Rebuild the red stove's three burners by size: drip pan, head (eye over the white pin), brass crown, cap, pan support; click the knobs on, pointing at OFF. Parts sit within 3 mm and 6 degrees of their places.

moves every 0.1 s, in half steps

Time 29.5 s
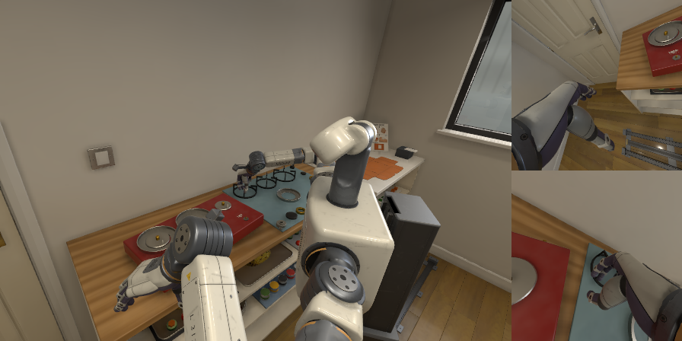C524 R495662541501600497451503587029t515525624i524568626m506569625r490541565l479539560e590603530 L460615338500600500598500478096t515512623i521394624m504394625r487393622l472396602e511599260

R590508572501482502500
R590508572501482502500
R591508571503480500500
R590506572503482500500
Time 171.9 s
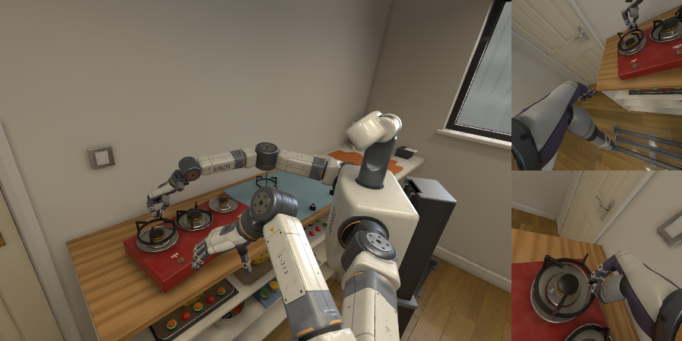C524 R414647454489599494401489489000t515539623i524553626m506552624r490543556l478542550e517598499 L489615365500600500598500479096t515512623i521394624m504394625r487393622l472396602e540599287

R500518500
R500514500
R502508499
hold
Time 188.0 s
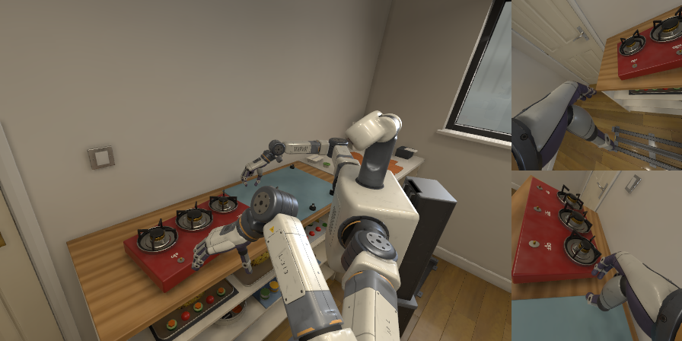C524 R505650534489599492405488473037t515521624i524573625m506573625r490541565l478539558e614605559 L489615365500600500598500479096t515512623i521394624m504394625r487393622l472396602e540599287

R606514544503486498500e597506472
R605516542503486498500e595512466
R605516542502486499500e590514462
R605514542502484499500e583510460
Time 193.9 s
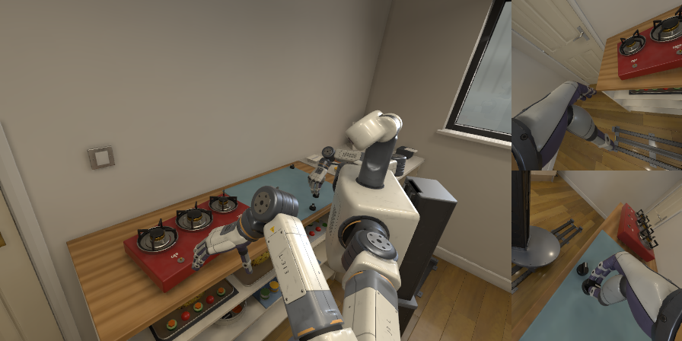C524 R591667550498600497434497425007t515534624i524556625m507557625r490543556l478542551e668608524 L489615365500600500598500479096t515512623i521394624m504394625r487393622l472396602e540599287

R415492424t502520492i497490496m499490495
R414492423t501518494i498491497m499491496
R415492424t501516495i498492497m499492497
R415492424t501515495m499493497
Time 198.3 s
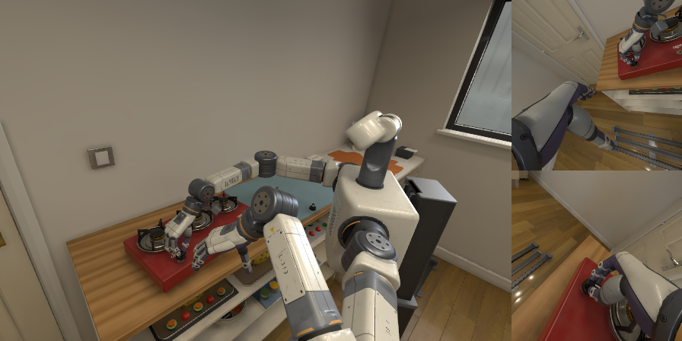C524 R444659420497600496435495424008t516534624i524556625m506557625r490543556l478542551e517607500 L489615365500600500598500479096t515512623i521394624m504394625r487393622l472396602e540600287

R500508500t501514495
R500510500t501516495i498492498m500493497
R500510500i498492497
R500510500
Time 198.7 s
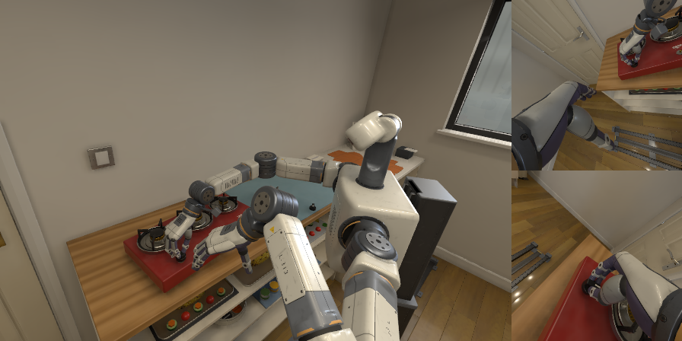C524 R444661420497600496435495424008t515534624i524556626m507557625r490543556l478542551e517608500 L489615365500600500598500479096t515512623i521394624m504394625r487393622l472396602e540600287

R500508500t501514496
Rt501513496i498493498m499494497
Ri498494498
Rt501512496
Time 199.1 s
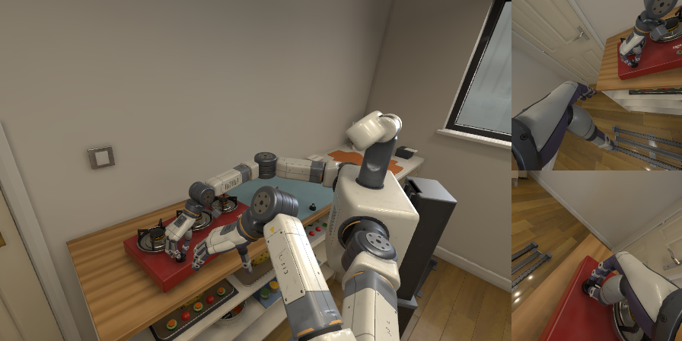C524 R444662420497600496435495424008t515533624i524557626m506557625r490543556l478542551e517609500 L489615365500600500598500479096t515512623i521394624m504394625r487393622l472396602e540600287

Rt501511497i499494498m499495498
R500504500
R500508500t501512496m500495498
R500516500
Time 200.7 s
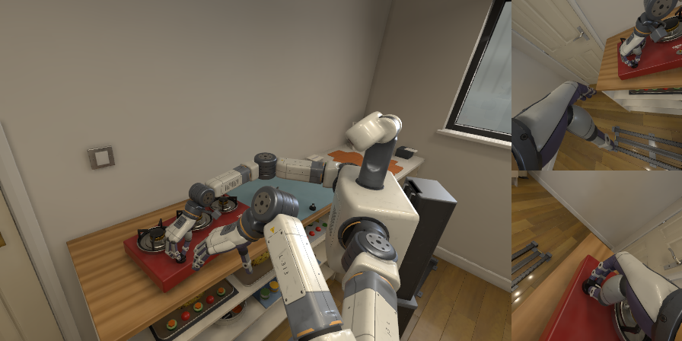C524 R444663420497600496435495424008t515534624i524556626m506557625r490543556l478542551e517609500 L489615365500600500598500479096t515512623i521394624m504394625r487393622l472396602e540600287

R500494500t501517494m499492496e502498503
Ri498491496e500498503 Le502496499
R500494500t501516495i498491497
hold
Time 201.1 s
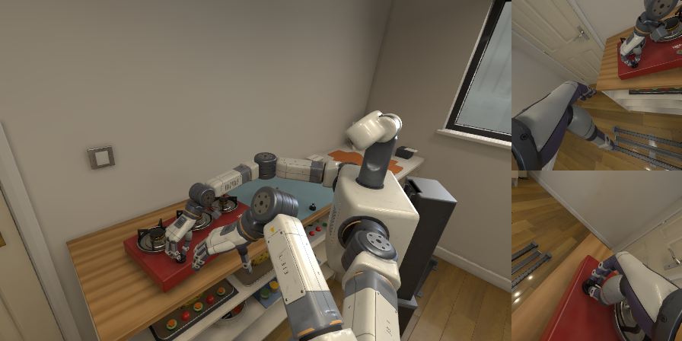C524 R444663420497600495435495424008t515534624i524557626m506557625r490543556l478542551e517609500 L489615365500600500598500479096t515512623i521394624m504394625r487393622l472396602e540599287

Rt502517494
Rt501513496i499493497m500494497
Rt500505499i500498499m500498499
R500492500t500499500i500501500m500501500
Rt500497500i500503500m500503500
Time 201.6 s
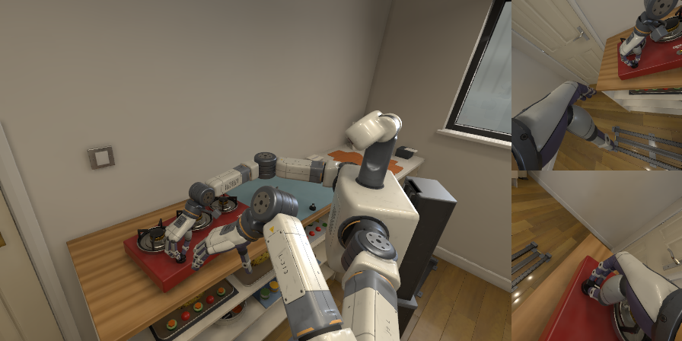C524 R444662420497600495435494424011t515532625i524558626m506558625r490543556l478542551e517609500 L489615365500600500598500479096t515512623i521394624m504394625r487393622l472396602e540599287

R501494502t500496500i500505500m500505500
R508482507500498500500t500487500i500516500m500514500r500499502l500499504
R517468515500494500500t500490500i500513500r500498506l500499503
R543466535500484500500t500493500r500499504l501498506
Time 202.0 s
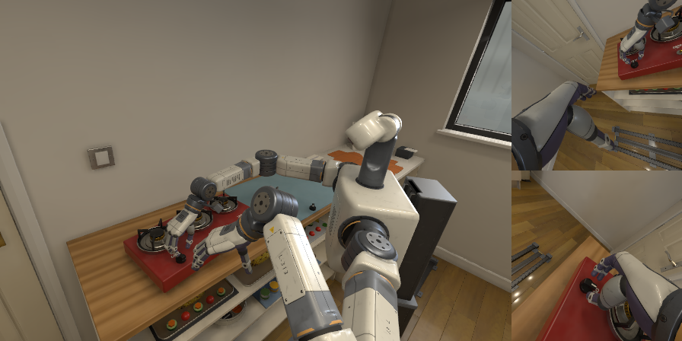C524 R446657422496600495438494422035t515521624i524571626m506571625r490541560l478541554e517607503 L489615365500600500598500479096t515512623i521394624m504394625r487393622l472396602e540599287

R569476555502474499500t500499500m501503500l501500503
R581490571502468499500r501498503l500500503e541500590
R588502576502464499500r501498504l500500502 Le500500500
R589510575502464499500
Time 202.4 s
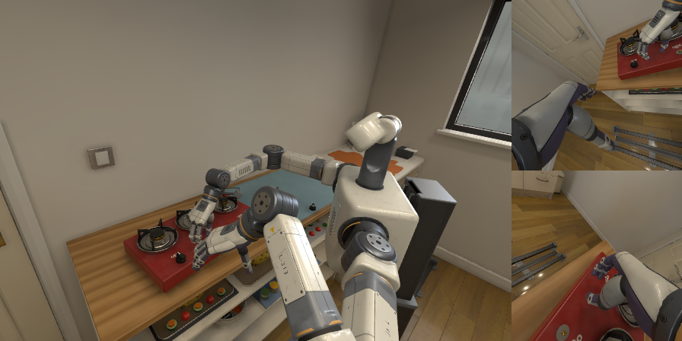C524 R464655436497600496458495410036t515521625i524572626m507572625r491539564l478540558e526606520 L489615365500600500598500479096t515512623i521394624m504394625r487393622l472396602e540600287

R591510573502464499500r500501503l501499502
R591514573502464499500l501499502
R589512575502464499500
R589514575502464499500
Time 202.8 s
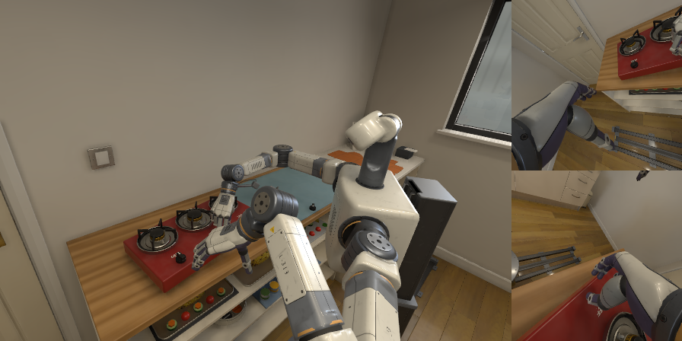C524 R482657451497600496481496402036t515521625i524572626m507572625r490540566l479539560e539610536 L489615365500600500598500479096t515512623i521394624m504394625r487393622l472396602e540599287

R589514575500464497500
R591512576500464497500
R589512575503464498500e567500546
R589512575503464498500
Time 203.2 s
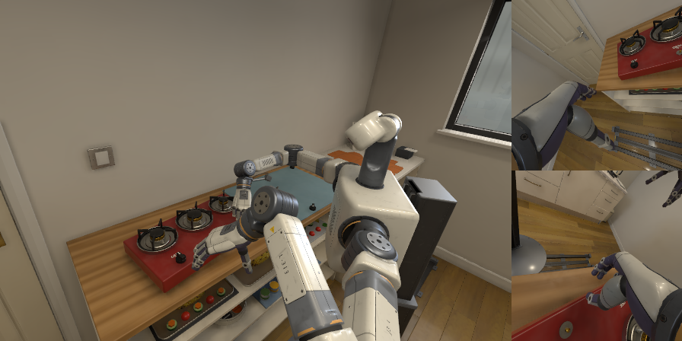C524 R501659467499600497507497400036t515521625i524572626m507572625r490540566l479539560e553613547 L489615365500600500598500479096t515512623i521394624m504394625r487393622l472396602e540599287

R589512575500464497500
R589512575500464497500
R589512575502464499500
R591512576502464499500
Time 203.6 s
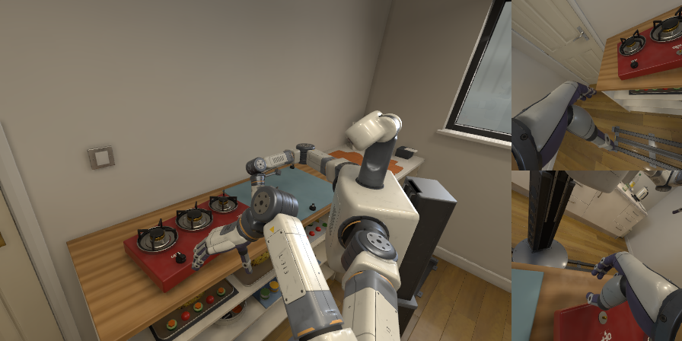C524 R520661483499600497532497405036t515521625i524572626m507572625r490540566l479539560e570613555 L489615365500600500598500479096t515512623i521394624m504394625r487393622l472396602e540599287

R589512575500464497500
R589512575500464497500
R589512575500464497500
R588512573500464497500
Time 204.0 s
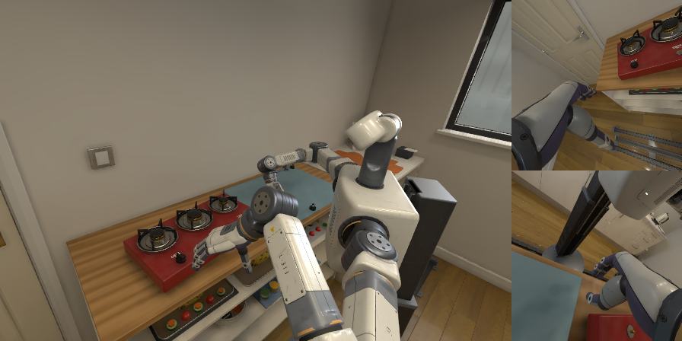C524 R539664498501600497555497417036t515521625i524572626m507572625r490540566l479539560e588612559 L489615365500600500598500479096t515512623i521394624m504394625r487393622l472396602e540599287

R588512573500464497500
R589512575502464499500
R591512576502464499500
R591510576500464497500
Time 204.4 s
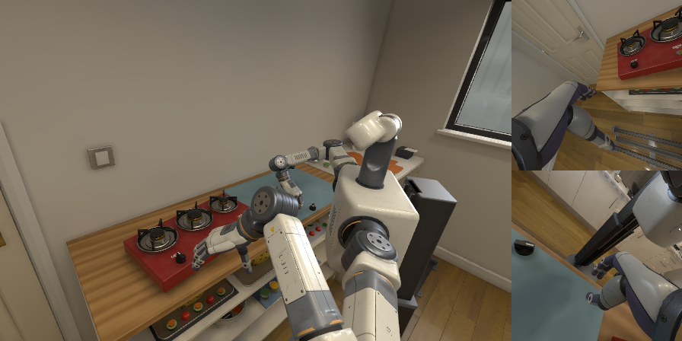C524 R557666513501600498574498433036t515521625i524572626m507572625r490540566l479539560e606607560 L489615365500600500598500479096t515512623i521394624m504394625r487393622l472396602e540599287

R591510576500464497500
R589512575500464497500
R588512573500466497500e581478480
R587514571500466497500e577480475
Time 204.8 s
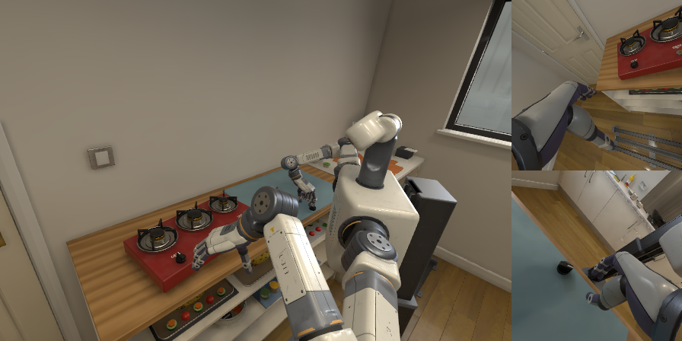C524 R576668529502600498589497454036t515521625i524572626m507572625r490540566l479539560e624602556 L489615365500600500598500479096t515512623i521394624m504394625r487393622l472396602e540599287

R582516568502468499500e572480471
R565520553500474497500
R540522535500484497500
R519516518502492499500
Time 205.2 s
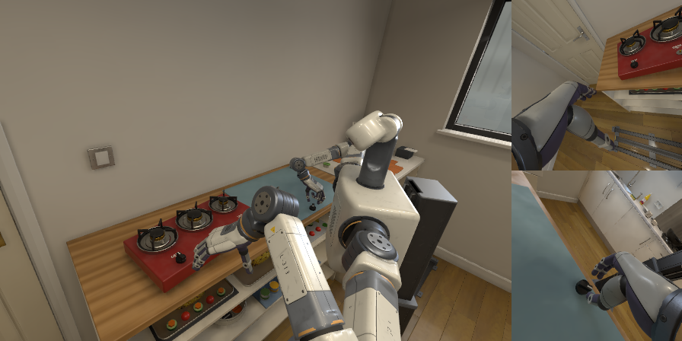C524 R588672538503600498595496468036t515521625i524572626m507572625r490540566l479539560e635598552 L489615365500600500598500479096t515512623i521394624m504394625r487393622l472396602e540599287

hold
hold
hold
R498518501t500513500i500487500m500488500
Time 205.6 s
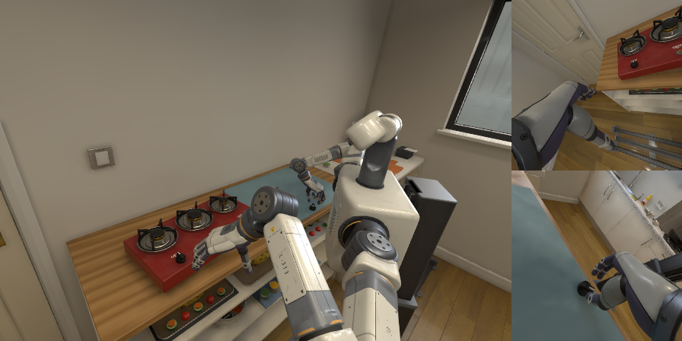C524 R588673539503600499595496469036t515522625i524572626m507572625r490540566l479539560e635598551 L489615365500600500598500479096t515512623i521394624m504394625r487393622l472396602e540599287

R496536501
R497538500t500513500i500487500m500487500
R500526500t500505499i500494499
R500512500t501505499i500496499m500497499
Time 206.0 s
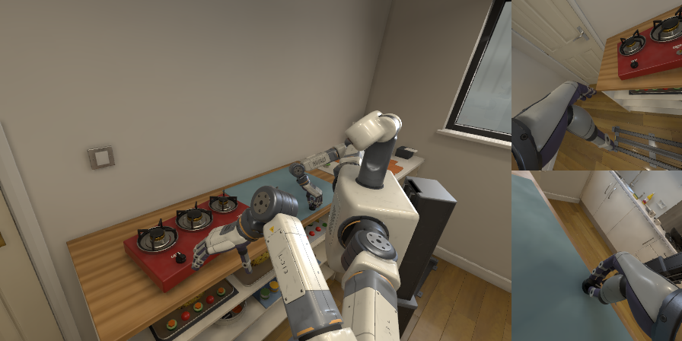C524 R588679539504600499595496469011t515534625i524559626m507559626r490540566l479539560e632598553 L489615365500600500598500479096t515512623i521394624m504394625r487393622l472396602e540599287

R500504500t502518493i498490496m499492496r500500498l500501498
R500504500t504529487i497485494m499487493r500500497l500500497
Rt504529487m499487493l501500497
Ri497484494m499486493r500500497l501500497
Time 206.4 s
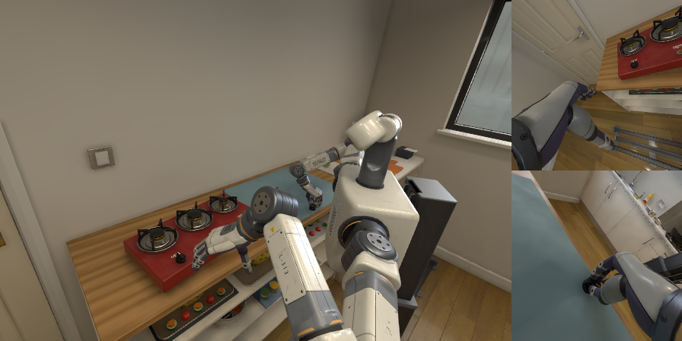C524 R588679539504600499595496469007t515536624i524558625m507559625r491540563l479539557e632598553 L489615365500600500598500479096t515512623i521394624m504394625r487393622l472396602e540599287

Rt503527488r500500497
Rt503525489i497485494m498487494l500500498
Rt503523491i498487495m498489495r499500497l500500498
Rt502520492i498488495m499490495l500500498
Rt502518493i498489496m500491496r500500497l500501498
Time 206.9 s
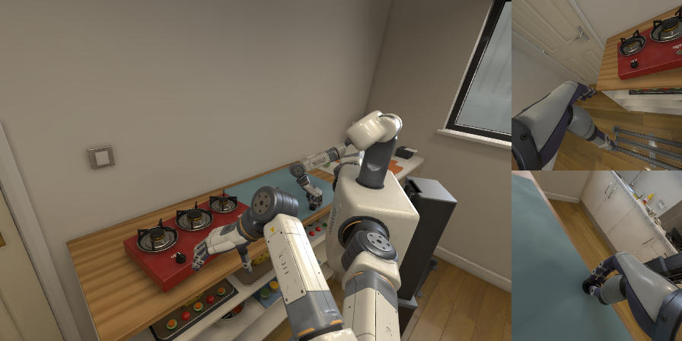C524 R588679539504600499595496469007t515536624i524558626m506558625r490540560l479539554e632598553 L489615365500600500598500479096t515512623i521394624m504394625r487393622l472396602e540599287

R499500498t502516494i498490496m500492496r500501497l500501498
R495482497500502500500t502515495
R484464490500508500500t502517494l500501499
R462454471500518500500t502519493i498489496m500491496r500501499l500501499
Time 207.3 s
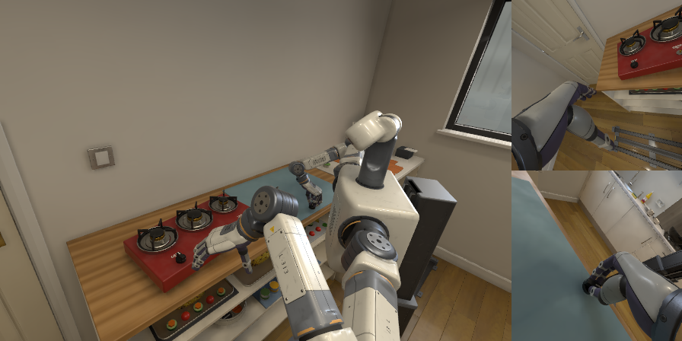C524 R586676538504600499594496466008t515535624i523557625m506558625r490541557l479541552e632598553 L489615365500600500598500479096t515512623i521394624m504394625r487393622l472396602e540599287

R440456453500530500500t503521492
R425466444500536500500t503522492i498489496m499490496r500502499
R419478442500540500500t503522491
R417486440501540502500
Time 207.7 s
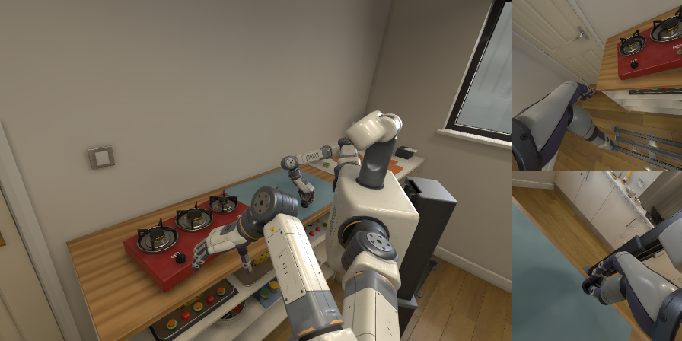C524 R572668527503600499583496445008t515535624i523558625m506558625r490543556l478541551e622602557 L489615365500600500598500479096t515512623i521394624m504394625r487393622l472396602e540599287

R419488439501540502500t502520492
R420488438498540501500
R419488439498540501500
R419488439500540503500t502519493i498489496m500491495
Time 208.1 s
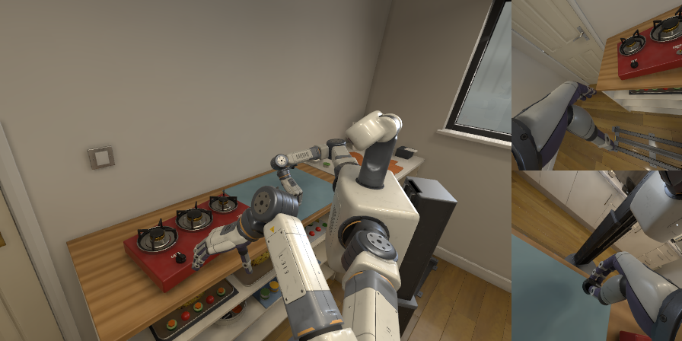C524 R554666514503600498564497423008t514535624i523558625m506558625r490543556l478541551e608607560 L489615365500600500598500479096t515512623i521394624m504394625r487393622l472396602e540599287

R419488439500540503500
R420488441500540503500
R419488439500540503500e439506500
R419488439500540503500e439502497
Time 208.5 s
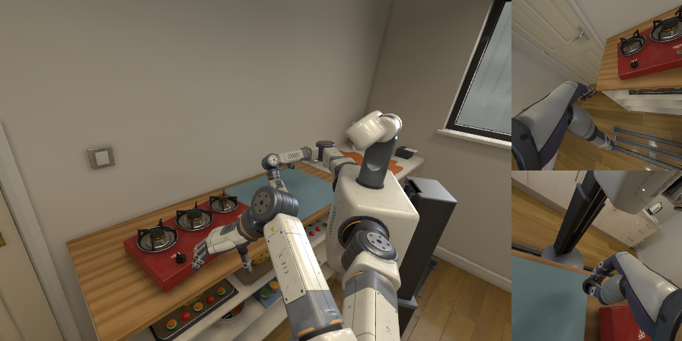C524 R537663501501600498539498408008t514535624i523558625m506558625r490543556l478541551e595609560 L489615365500600500598500479096t515512623i521394624m504394625r487393622l472396602e540599287

R419488439498540501500t503520492
R419490442498540501500
R419488442500540503500
R419488442500540503500
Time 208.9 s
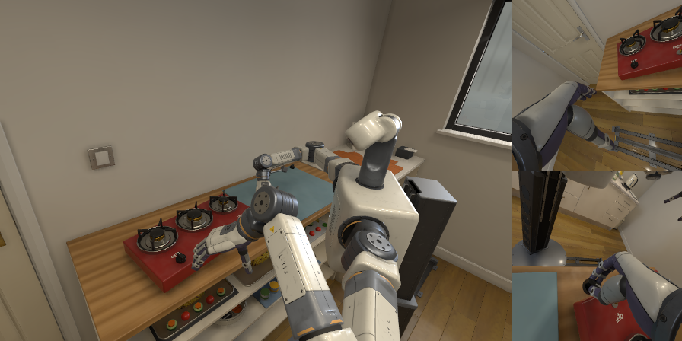C524 R520660489501600497511497401008t515536624i523558625m506558625r490543556l478541551e581611558 L489615365500600500598500479096t515512623i521394624m504394625r487393622l472396602e540599287

R419488439500540503500t502521491i498488495m500490495
R419488439500538503500e433494479
R416488439500540503500
R417488440500540503500t503524490i498487495m499489495
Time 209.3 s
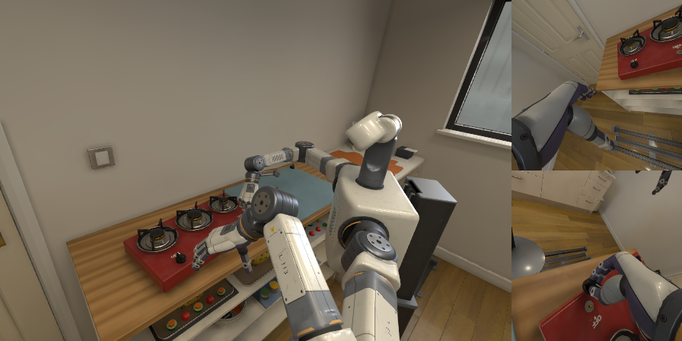C524 R503657476500600497482497402007t514535624i523557625m507558625r490543556l478541551e566610554 L489615365500600500598500479096t515512623i521394624m504394625r487393622l472396602e540600287

R420490441498540501500t504526489m498488494
R420488441498540501500t504527489i497486495m498487494
R420490444500540503500t504526489m498488494
R424490445500536503500t504525490i497487495
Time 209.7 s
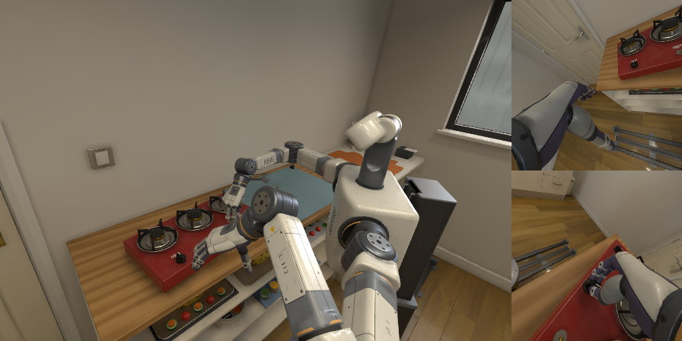C524 R486655463499600496455496411007t514536624i523557626m506558625r490543556l478541551e552609546 L489615365500600500598500479096t515512623i521394624m504394625r487393622l472396602e540600287

R433494451500532503500t503523491i498487495m500489495e446484461
R445498459500528503500t503521492i499488495m500490495e453482463
R456502471500522503500t503519493i499489496m500491496
R475512484t503518494i498490496m499492496
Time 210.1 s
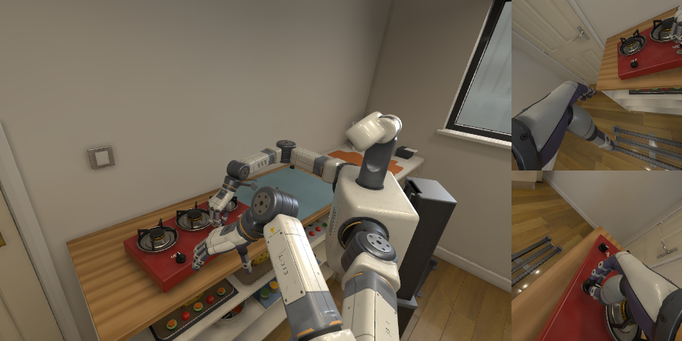C524 R474654454497600496438495422008t514535624i524557625m507558625r490543556l478541551e541606539 L489615365500600500598500479096t515512623i521394624m504394625r487393622l472396602e540600287

R491518495501504502500t503517495i498491497m499492497
R498522501t503516495i498492497m499493497
R501516502
R500510500498500501500t502514495i498493497m500494497
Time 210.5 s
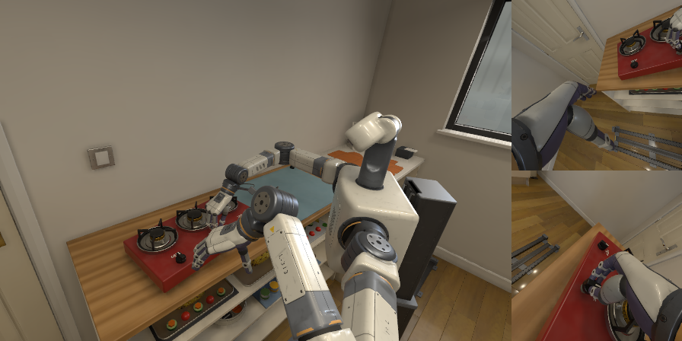C524 R472658454497600497436496423008t514535624i524557626m506558625r490543556l478541551e540608538 L489615365500600500598500479096t515512623i521394624m504394625r487393622l472396602e540600287

Rt502512496
Rm500495498
Rt502514495i499492497m499494497
Rt503520493i498490496m499491496
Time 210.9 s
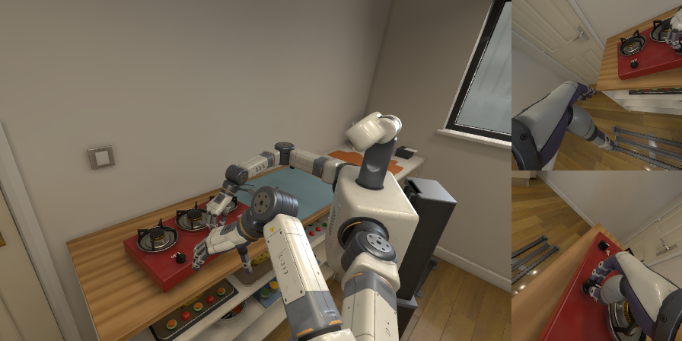C524 R472658453497600496436495423008t514535624i523557625m506558625r490543556l478541551e541608538 L489615365500600500598500479096t515512623i521394624m504394625r487393622l472396602e540600287

R500502500499504498500t503520492i498489496
R499506498499506498500t503522492i498488496m500490496
R499510498499504498500
R500510500m499490495
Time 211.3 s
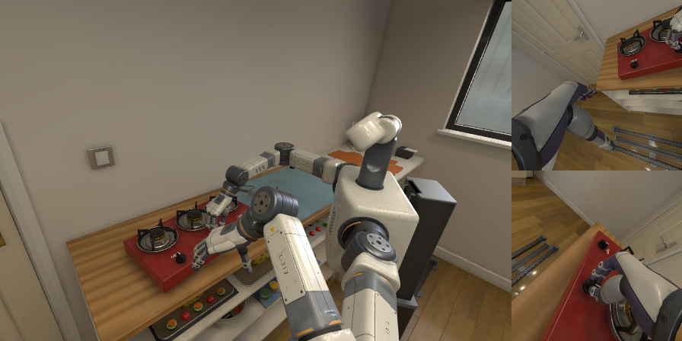C524 R472659453497600495434495425008t514535624i524557626m507558625r490543556l478541551e540609538 L489615365500600500598500479096t515512623i521394624m504394625r487393622l472396602e540600287

R500512500t503520493i498489496
R500512500t503516494i498491496m499492496
Rt503514495i498492497m500494497
Rt502513496i498493497m500494498
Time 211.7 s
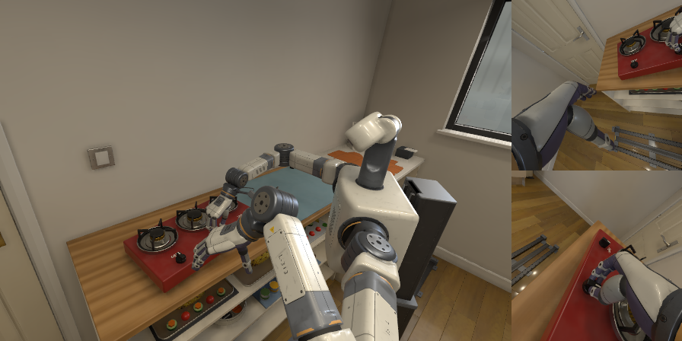C524 R472661453497600495434495425008t514535624i524557625m506558625r490543556l478541551e540610538 L489615365500600500598500479096t515512623i521394624m504394625r487393622l472396602e540600287

Rt502515495i498492497
Rt503518494i498491497m500493497
hold
R500504500
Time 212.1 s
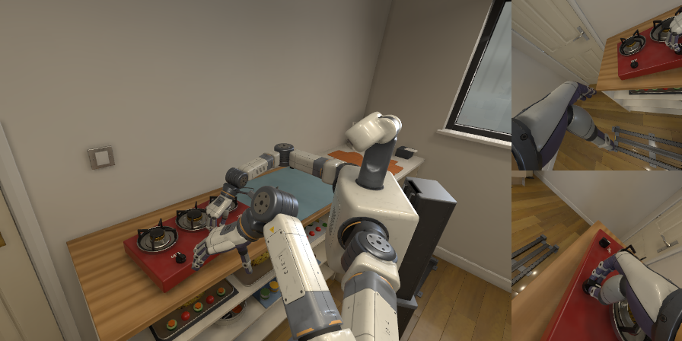C524 R472661453497600495434495425008t514535624i524557626m507558625r490543556l478541551e540610538 L489615365500600500598500479096t515512623i521394624m504394625r487393622l472396602e540600287

R500510500t503516494
R500516500t502515495
R502520499t502514495i499492497m499494497
R502526499
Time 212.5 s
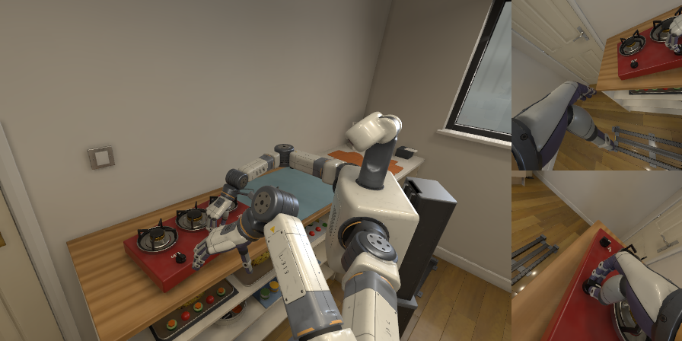C524 R472663453497600495434494425008t514535624i524557626m507558625r490543556l478541551e541611538 L490615365500600500598500479096t515512623i521394624m504394625r487393622l472396602e540600287

R500532500t503516495i499492497m499494497
R500538500t503521493i498489496m499490496
R502544499t504526489i497486494m499488494
R502548499t504528489m499487494
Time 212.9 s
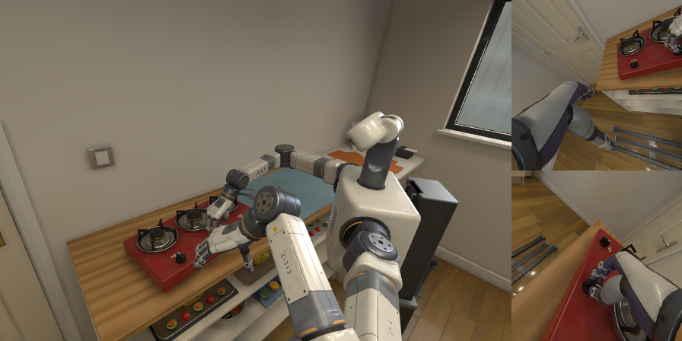C524 R472663453496600495434494425008t514535624i524557626m506558625r490543556l478541551e540611538 L490615365500600500598500479096t515512623i521394624m504394625r487393622l472396602e540600287

R500550500t504527489
R500540500
R500528500
R500516500
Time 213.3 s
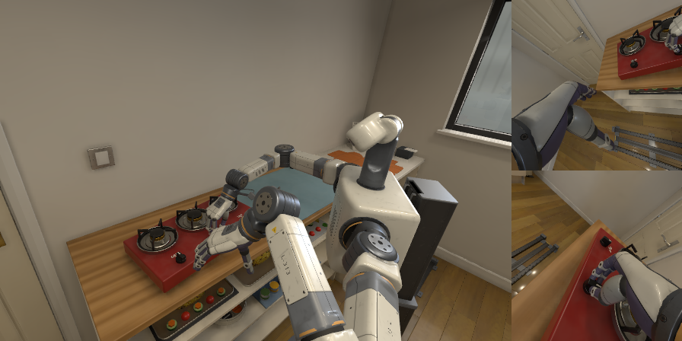C524 R472663453497600496434495425007t514535623i524557625m505558625r490543556l478541551e540611538 L490615365500600500598500479096t515512623i521394624m504394625r487393622l472396602e540600287

R500506500t504525490i497487495m501488494
R500498500e500490500
R500494500t504523491i498488495m500489495e501490502
Rt503522492
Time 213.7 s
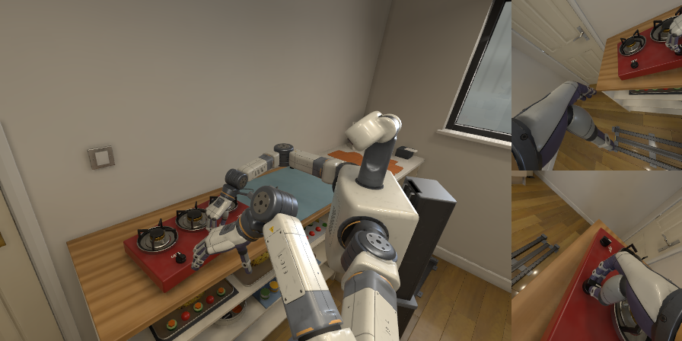C524 R472663453498600495434495425007t514535624i523557625m506558625r490543556l478541551e540610538 L489615365500600500598500479096t515512623i521394624m504394625r487393622l472396602e540599287

R502494499t503521493i499489496m499490496
Rt503520493i498490496m499491496
Rt503519494
Rt502513496i498493498m499494497
R502494499t501505499i500498499m500498499
R502492499t500499500i501501500m501501500
Rt500497500i501503500m501503500
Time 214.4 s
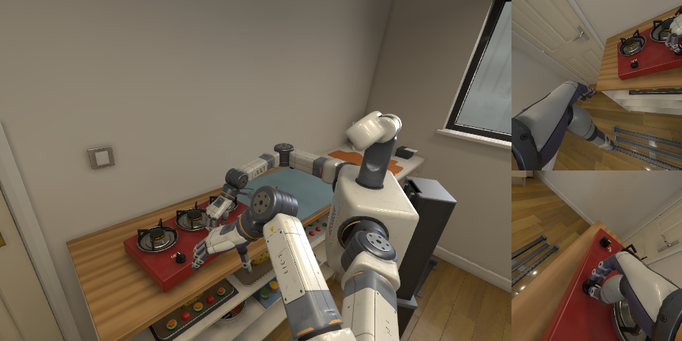C524 R472662453497600495434495425010t514534625i524558626m506559626r490543556l478541551e541610538 L489615365500600500598500479096t515512623i521394624m504394625r487393622l472396602e540599287

R501494502t500496500i500505500m501505500
R501480504500502500500t501486499i499514499m500513499r500500503l500500503
R504462512500504500500t501489500i499512500m500511500r500499504l500499503
R513448539500508500500r500498507l501498506
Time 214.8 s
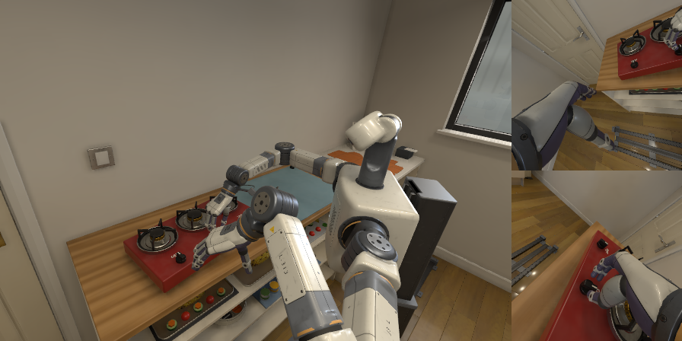C524 R473657454497600495433494426032t514523624i524569625m507570625r490542558l478541553e541608539 L489615365500600500598500479096t515512623i521394624m504394625r487393622l472396602e540599287

R523448568500514497500r500499504l500499504
R533462591499520498500r499500503l500500503
R539480601499524498500r500500502l500500502e583488554
R539494607500524497500t500501500r500500502e593490554
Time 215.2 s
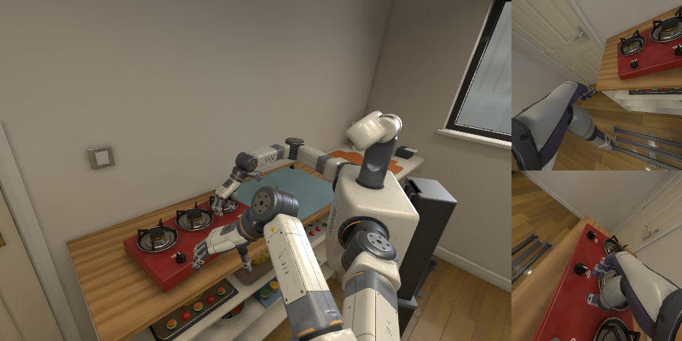C524 R479649472497600495424494436037t515521625i523572626m507572626r490541563l478540557e556604549 L489615365500600500598500479096t515512623i521394624m504394625r487393622l472396602e540599287

R539500607500524497500r500500502e596494547
R539502604499524498500r500500502l500500501
R539500607499524498500r500499501
R539500607500524497500r500499501
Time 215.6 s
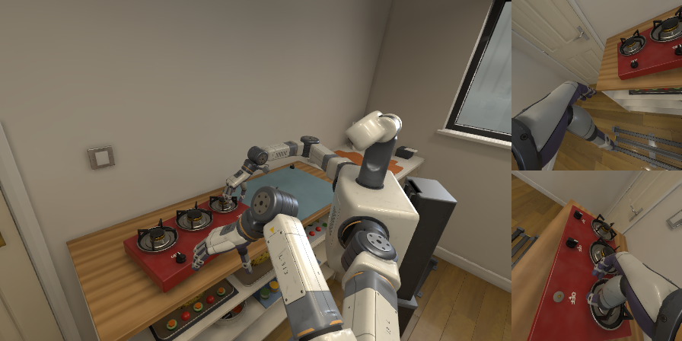C524 R487649494497600495413495450036t515522625i523572626m507572626r490541565l478540559e576604558 L489615365500600500598500479096t515512623i521394624m504394625r487393622l472396602e540599287

R539500607502524499500l501499501
R537502606502524499500
R537502606499524498500
R537500606499524498500
